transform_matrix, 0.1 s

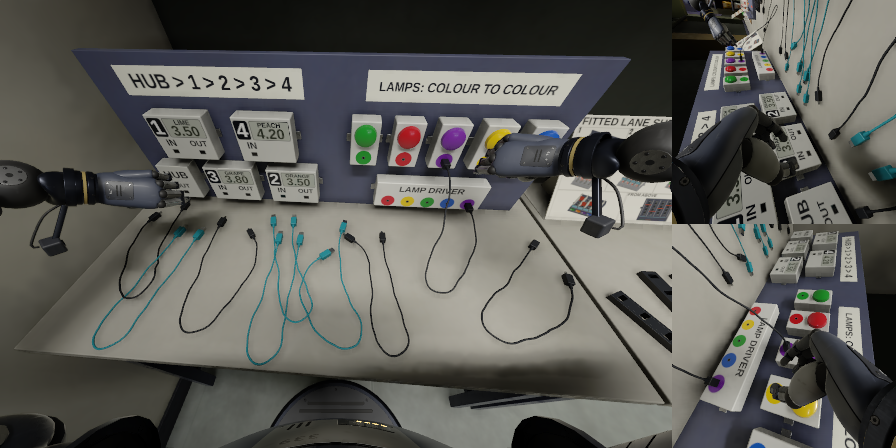R 539 -339 1038, 72 -20 -67, 27 96 0, 18, tips 15 24 124, 15 70 125, 6 43 73, -10 41 65, -21 39 59. L 531 382 969, 74 -5 -67, 7 100 0, 17, tips 15 -24 124, 15 -70 125, 6 -43 74, -10 -40 66, -21 -40 59. Base. Head 0 48. Camera 129 0 1326, 67 0 -74, 0 -100 0
right matrix: -0.640 0.267 0.720 0.539 0.181 0.964 -0.197 -0.339 -0.746 0.005 -0.666 1.038; gripper: 0.018; thumb: 0.015 0.024 0.124; index: 0.015 0.070 0.125; middle: 0.006 0.043 0.073; ring: -0.010 0.041 0.065; little: -0.021 0.039 0.059
left matrix: -0.666 0.068 0.743 0.531 0.045 0.998 -0.051 0.382 -0.745 -0.001 -0.667 0.969; gripper: 0.017; thumb: 0.015 -0.024 0.124; index: 0.015 -0.070 0.125; middle: 0.006 -0.043 0.074; ring: -0.010 -0.040 0.066; little: -0.021 -0.040 0.059
base: 0.000 0.000 0.000
head: 0.001 0.838

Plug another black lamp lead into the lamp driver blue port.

right matrix: -0.617 0.385 0.687 0.528 0.257 0.923 -0.287 -0.376 -0.744 -0.001 -0.668 1.005; middle: 0.006 0.043 0.074; ring: -0.010 0.041 0.066
left matrix: -0.666 0.067 0.743 0.531 0.044 0.998 -0.051 0.382 -0.745 -0.001 -0.668 0.969; index: 0.016 -0.069 0.125; middle: 0.006 -0.043 0.075; little: -0.022 -0.040 0.059
